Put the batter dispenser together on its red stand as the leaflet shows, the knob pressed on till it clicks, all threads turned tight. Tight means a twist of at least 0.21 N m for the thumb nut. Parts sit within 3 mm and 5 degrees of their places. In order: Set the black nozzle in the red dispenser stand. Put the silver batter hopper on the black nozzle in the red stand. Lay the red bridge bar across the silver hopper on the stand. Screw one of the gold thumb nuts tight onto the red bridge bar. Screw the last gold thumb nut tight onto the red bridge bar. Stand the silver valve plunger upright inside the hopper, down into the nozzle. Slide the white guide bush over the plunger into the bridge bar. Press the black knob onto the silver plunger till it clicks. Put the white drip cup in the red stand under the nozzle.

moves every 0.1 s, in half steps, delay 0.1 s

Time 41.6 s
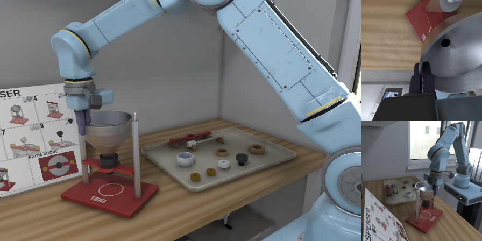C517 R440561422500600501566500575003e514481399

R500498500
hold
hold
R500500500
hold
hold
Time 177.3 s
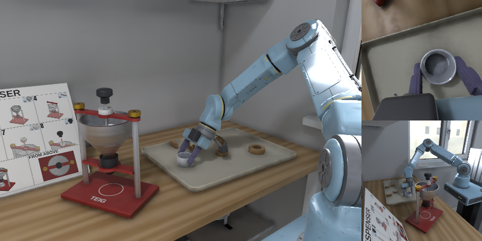C517 R505604473452583471449500586054e583510455

R465458480502484500500
R431462463500468500500
R408470451498458500500
R399476446500452500500
R395492445500450500500
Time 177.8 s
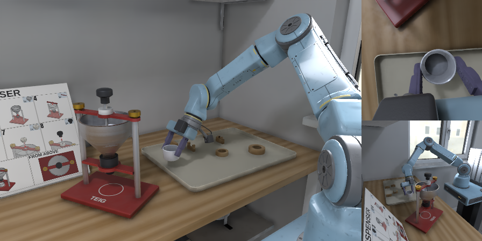C517 R492594466459583462432500574054e573506454

R397506444500452500500
R414514442500464500500
R432514441500476500500
R454512446500486502500
R474510460
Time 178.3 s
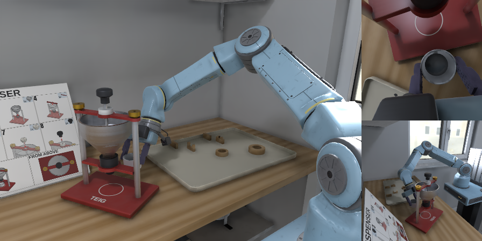C517 R465596449477583449409500542054e545515453

R491504480
R497500493500500500500
hold
hold
R497504491
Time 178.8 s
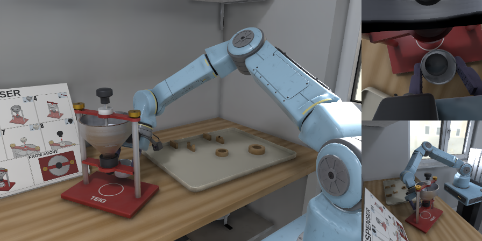C517 R463597445477583449409500541054e543515453

R493508481
R492512474
R492514476
R494514485
R497512491500500500510
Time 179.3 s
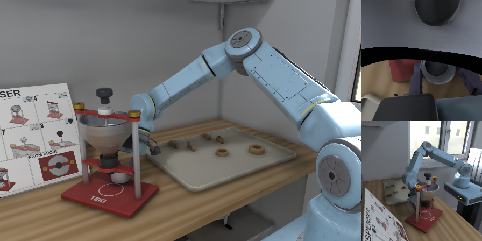C517 R461600440477583449409500541054e541515452

hold
hold
hold
hold
hold
R506502503
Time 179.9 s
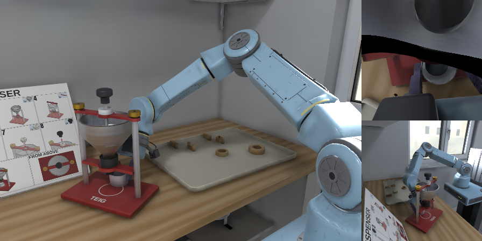C517 R461601439477583449409500541064e541516453

R511502510
R516500525
R518500541500500500482
R508502550
R495504544500500500470
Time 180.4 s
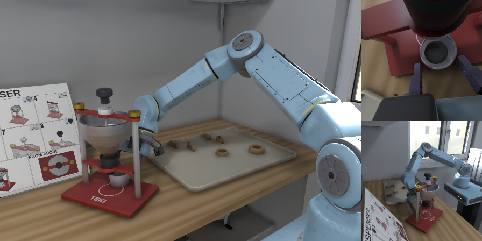C517 R464601447477583449409500541049e544518454

R490504525
R491500505
R491500493
R492500487
R493500483
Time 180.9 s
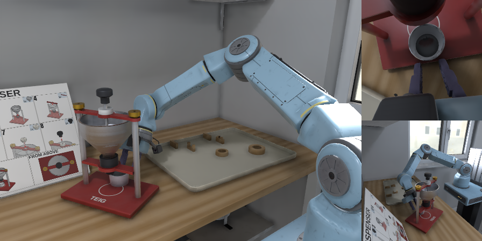C517 R462601449477583449409500541030e542519455

R493500481
R492500476
R490500476
R490498476
R490500476
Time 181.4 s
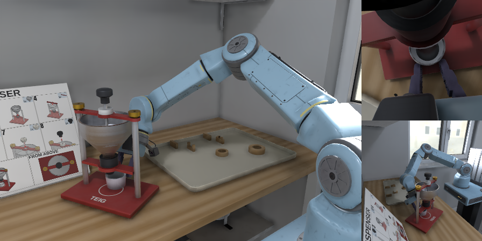C517 R460602444477583449409500541030e540518453

R491500480
R492500485
R496500489
R497500491
hold
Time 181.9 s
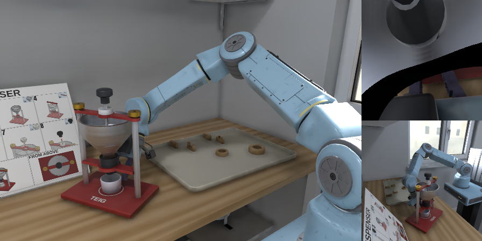C517 R457601439477583449409500541030e538517452

hold
hold
R506498513
R514494530500498500513
R521478550
R525462561500500500532
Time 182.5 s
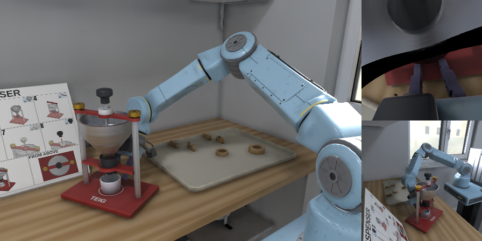C517 R459601442477583449409500540031e539517453

R525448561
R524446554500500500519
R518454543
R512470528
R504486513
